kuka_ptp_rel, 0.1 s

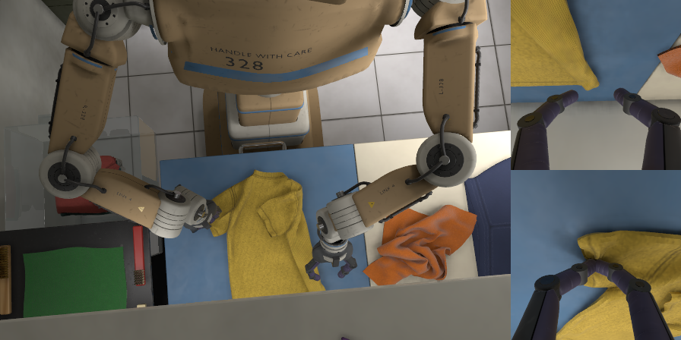R joints 65 30 -94 93 -64 -27 25, 380 -190 836, 15 10 -98, -53 85 0, 0, tips 0 -6 145, 0 4 145. L joints 83 2 -119 72 -49 -32 71, 539 104 901, 58 2 -81, -3 100 0, 43, tips 0 30 146, 0 -30 147. Torso joints 596. Base. Camera 395 -70 1972, -12 1 -99, 8 100 0

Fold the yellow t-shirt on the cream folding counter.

L: PTP_REL {A1 -0.97, A2 -0.97, A3 -1.56, A4 -2.79, A5 3.66, A6 0.12, A7 -3.04}
L: GRIP(43.6)
